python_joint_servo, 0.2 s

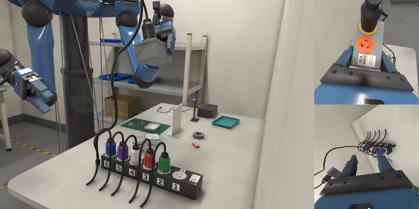R joints 39 -5 139 53 -101 -120, 440 -280 267, 70 44 -56, -59 -8 -80, 58. L joints -10 37 118 27 -106 146, 621 25 435, 58 -54 -60, -79 -54 -28, 74. Torso joints 680. Base. Camera 1217 -420 471, -77 58 -27, 60 80 4
right.servo_j([0.675, -0.087, 2.421, 0.924, -1.762, -2.086])
right.gripper.move(0.058)
left.servo_j([-0.168, 0.649, 2.060, 0.472, -1.843, 2.545])
left.gripper.move(0.074)
torso.move(0.680)
base.move(0.000, 0.000, 0.000)

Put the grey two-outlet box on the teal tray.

right.servo_j([0.674, -0.086, 2.423, 0.921, -1.766, -2.081])
left.servo_j([-0.165, 0.709, 2.045, 0.449, -1.865, 2.673])
left.gripper.move(0.064)
